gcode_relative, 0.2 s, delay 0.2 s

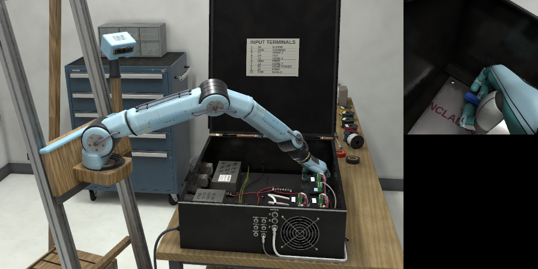R 900 412 738, -12 23 -97, 94 34 -3, 15, tips 17 26 106, 18 68 108, 6 44 74, -10 40 66, -22 39 59. Camera 1310 -1494 1633, -40 85 -34, 91 42 -3

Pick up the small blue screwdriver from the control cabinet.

G91 G1 X0.1 Y-0.2 Z0.0 A0.0 B0.0 C0.0 S14.4
M100 (middle) 1.1 -0.1 0.7
